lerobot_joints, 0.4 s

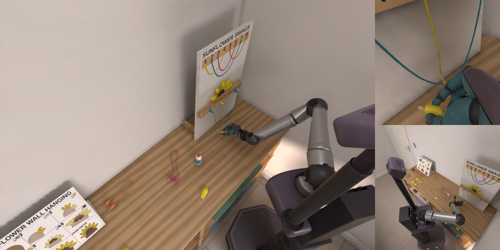R joints 24 80 51 111 9 -50 -3, 568 231 922, 28 67 -69, 92 -39 0, 4, tips 16 34 125, 15 60 126, 7 44 68, -10 41 61, -21 40 55. Torso joints 802. Base. Camera -227 632 2096, 60 -12 -79, -20 -98 -1
{"j1.pos": 24.3, "j2.pos": 80.3, "j3.pos": 51.3, "j4.pos": 110.8, "j5.pos": 9.2, "j6.pos": -50.4, "j7.pos": -3.0, "grip.pos": 4, "thumb_x.pos": 16.0, "thumb_y.pos": 33.6, "thumb_z.pos": 124.7, "index_x.pos": 15.5, "index_y.pos": 60.4, "index_z.pos": 125.6, "middle_x.pos": 6.6, "middle_y.pos": 44.0, "middle_z.pos": 68.5, "ring_x.pos": -9.9, "ring_y.pos": 40.8, "ring_z.pos": 61.1, "little_x.pos": -21.3, "little_y.pos": 40.5, "little_z.pos": 54.6, "t1.pos": 802.5, "forward.pos": 0.0, "left.pos": 0.0, "turn_left.pos": 0.0}

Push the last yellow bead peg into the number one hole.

{"j1.pos": 7.5, "j2.pos": 70.1, "j3.pos": 67.2, "j4.pos": 110.8, "j5.pos": 47.7, "j6.pos": -85.7, "j7.pos": 0.4, "grip.pos": 0, "thumb_x.pos": 16.5, "thumb_y.pos": 39.5, "thumb_z.pos": 123.6, "index_x.pos": 15.8, "index_y.pos": 55.0, "index_z.pos": 123.9, "middle_x.pos": 6.5, "middle_y.pos": 43.9, "middle_z.pos": 68.9, "ring_x.pos": -10.0, "ring_y.pos": 40.9, "ring_z.pos": 61.2, "little_x.pos": -20.9, "little_y.pos": 40.5, "little_z.pos": 54.3, "t1.pos": 803.6, "forward.pos": 0.0, "left.pos": 0.0, "turn_left.pos": 0.0}
